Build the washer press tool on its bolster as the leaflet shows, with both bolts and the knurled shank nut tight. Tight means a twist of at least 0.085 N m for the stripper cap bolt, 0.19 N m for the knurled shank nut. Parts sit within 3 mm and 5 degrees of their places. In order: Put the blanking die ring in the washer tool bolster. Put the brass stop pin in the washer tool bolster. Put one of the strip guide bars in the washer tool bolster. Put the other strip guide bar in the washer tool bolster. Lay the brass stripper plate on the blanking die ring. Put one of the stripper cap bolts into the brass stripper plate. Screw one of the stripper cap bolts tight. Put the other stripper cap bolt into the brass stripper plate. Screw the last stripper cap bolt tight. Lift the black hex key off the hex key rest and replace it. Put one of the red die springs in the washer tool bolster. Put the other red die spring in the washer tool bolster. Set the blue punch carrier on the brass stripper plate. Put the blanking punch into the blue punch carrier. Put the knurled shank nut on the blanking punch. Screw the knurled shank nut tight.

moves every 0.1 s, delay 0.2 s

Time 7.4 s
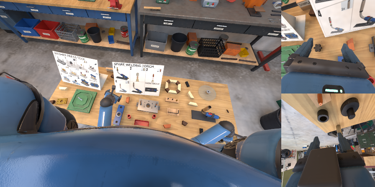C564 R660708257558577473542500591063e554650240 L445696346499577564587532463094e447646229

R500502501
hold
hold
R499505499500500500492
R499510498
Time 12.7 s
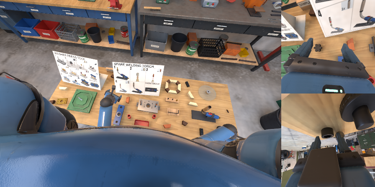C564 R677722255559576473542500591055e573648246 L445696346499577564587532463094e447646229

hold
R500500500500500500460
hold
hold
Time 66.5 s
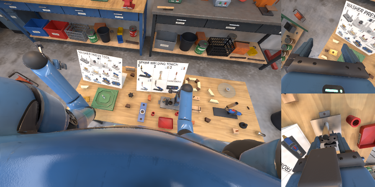C564 R575714334499600500483500401058e557648257 L369625358461577550592532523094e423641288

hold
hold
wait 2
R499501500
R499502500
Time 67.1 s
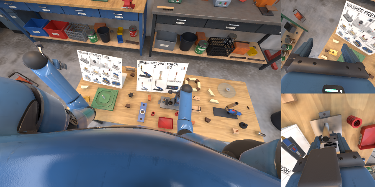C564 R575714334499600500483500401058e557648257 L369625358461577550592532523094e423641288

R500502500
R500503500
R500504500
R500504500
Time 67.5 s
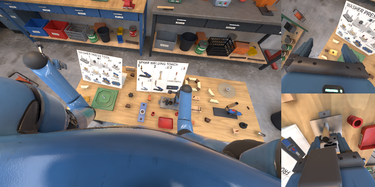C564 R575715334499600500483500401058e557648257 L369625358461577550592532523094e423641288

R500504500
R500505500
R500505500
R500504500
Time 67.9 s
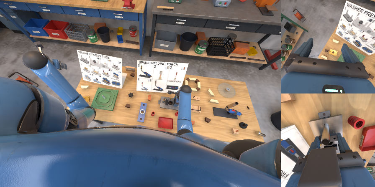C564 R575718334499600500483500401058e557648257 L369625358461577550592532523094e423641288

R500504500
R500504499
R500504499
R500505500
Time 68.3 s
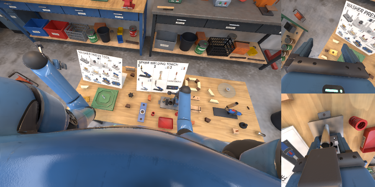C564 R575720334499600500483500401058e557648257 L369625358461577550592532523094e423641288

R500505500
R500504500
hold
R500502499
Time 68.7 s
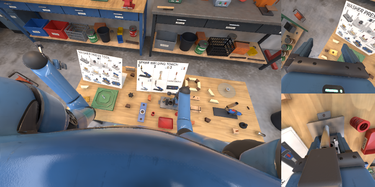C564 R575722334499600500483500401058e557648258 L369625358461577550592532523094e423641288

hold
hold
R500500500
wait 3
R500499500
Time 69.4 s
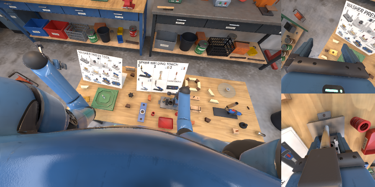C564 R575722334500600500483500401058e558648258 L369625358461577550592532523094e423641288

hold
hold
hold
R500500500500500500514
R500500500500500500507
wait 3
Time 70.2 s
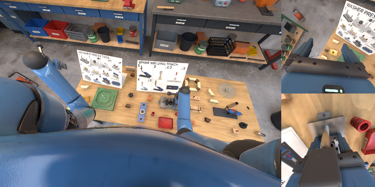C564 R575722334499600500483500401072e558648258 L369625358461577550592532523094e423641288

hold
hold
hold
R500496499501500500500 L500506499498503501488
R501490498502500499500 L500515498495506502500
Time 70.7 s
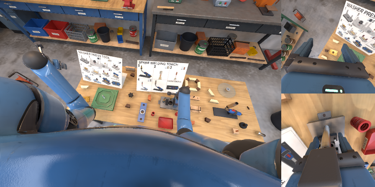C564 R575722334499600500483500401065e558648258 L369625358461577550592532523094e423641288

R502482498504500498500 L500524497491509502500
R502475498507500497500 L499532496488513503500
R504467497512500495500 L499543495486518504500
R505462495516501494500 L498551493484522504500
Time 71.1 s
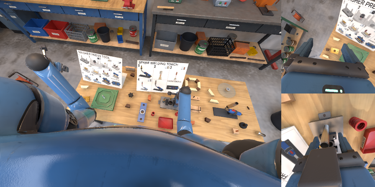C564 R576716334502600505483505402065e556649252 L368634358464581546593536509083e425643285

R507462492518501494500 L498551492483522503500
R509466490518500493500 L499548493484522503500
R511474487519501493500 L499550494485523502500
R513484484520501493500 L499552494485524501500
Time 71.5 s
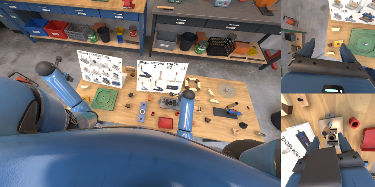C564 R578702332509596525484527405065e553650239 L368653355472588537588539474082e427645282

R512496484518500493500 L499553493485525500500
R509504486515501494500 L499553493486526500500
R507508490511501496500 L498550494488525499500
R504509494507500497500 L498547494489524498500
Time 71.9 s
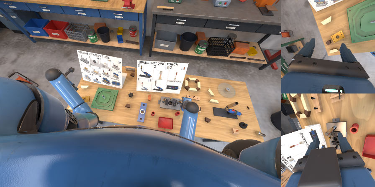C564 R583695324520582553488556418065e545647216 L367679352483596523567528431082e427645281

R502505497 L499548494489525497500
R500502499501500500500 L500550494489526496500
L499544494491523496500
L499535494493519497500
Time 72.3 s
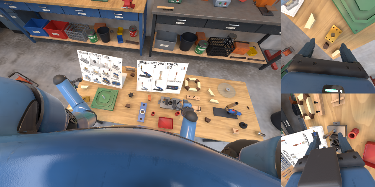C564 R585698322523577560490563423065e543646212 L367702349494599510536512407082e423643285

L500525496495514498500
L500516497497509498500
L500507499
hold
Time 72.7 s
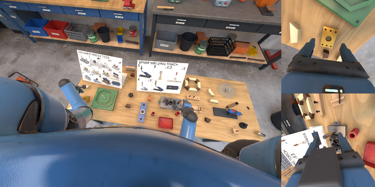C564 R585698322523577560489563423065e543646212 L367716347500600501510501401082e418639289

L500500500500500500500
hold
L500499500
L500500500500500500492
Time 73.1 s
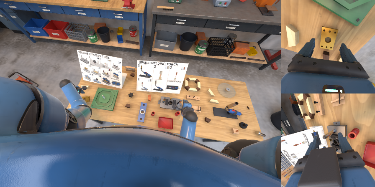C564 R585698322523577560489563423065e543646212 L366718347500600500508500400082e418639289

L500504500
L499507500
L499513500
L499518500
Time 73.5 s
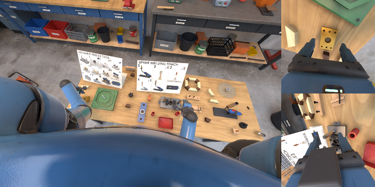C564 R585698322523577560489563423065e543646212 L366718347500600500508500400075e418639290

L499519500
L499516500500501501500
L500511500
L501506499
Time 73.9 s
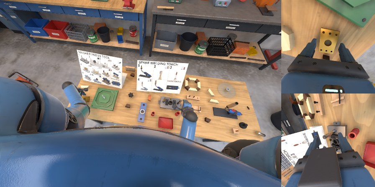C564 R585698322523577560489563423065e543646212 L366725347501600500508500400074e415637292

L500502500
hold
hold
hold
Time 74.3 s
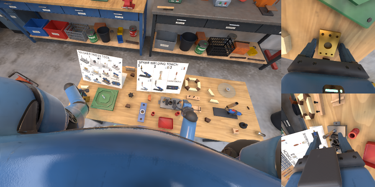C564 R585698322523577560489563423065e543646212 L366729347500600500508500400074e414636294

L500500500500500500460
L500500500500500500460
L500500500500500500460
hold
L500499499500500500460
L500499499500500500460
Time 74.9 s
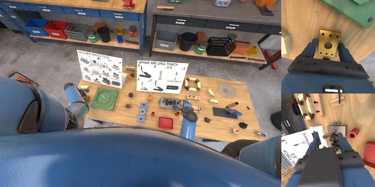C564 R585698322523577560489563423065e543646212 L366729347500600500508500400058e414636294

L500499500500500500490
L500499500500500500490
L500499500500500500490
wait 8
L500492500
L500485500
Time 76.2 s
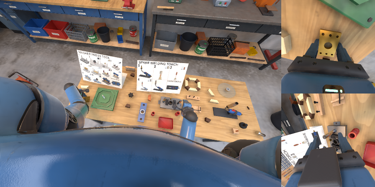C564 R585698322523577560489563423065e543646212 L366729347500600500507500400058e414636293

L502474500502503501500
L507465500504508502500
L513459500506516504500
L519459500509523506500
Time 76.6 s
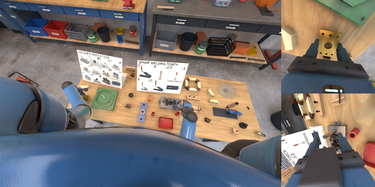C564 R585698322523577560489563423065e543646212 L367721347499600502504502400058e418639290

L524461500510528508500
L528462501510532509500
L532462501509535510500
L536462500508537509500
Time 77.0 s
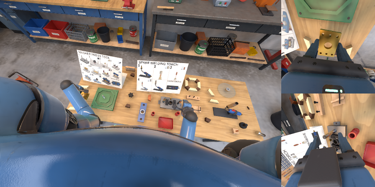C564 R585698322523577560489563423065e543646212 L375703347492598517466514407058e430646277

L540464499505539507500
L543467498502539506500
L545470498501539505500
L548473497502540504500
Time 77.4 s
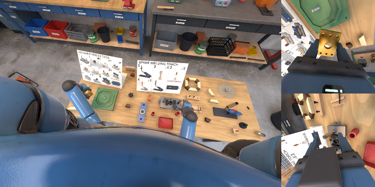C564 R585698322523577560489563423065e543646212 L395685346496595532415513448058e442650264

L550478497503540505500
L552484497505540507500
L553490497508539510500
L554496497511538511500
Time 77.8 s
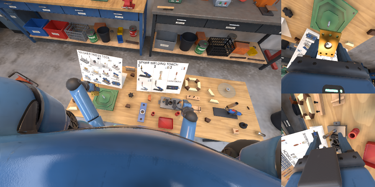C564 R585698322523577560489563423065e543646212 L414676345506594535400507499058e445650260

L553503497512537513500
L552509498513536514500
L548514498513534515500
L544518498512531515500
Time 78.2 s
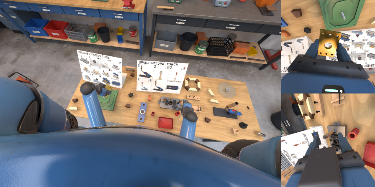C564 R585698322523577560489563423065e543646212 L437676344511589544417484553058e450649247

L542523498512531516500
L543528498514533518500
L540529498514531518500
L534527498512527516500
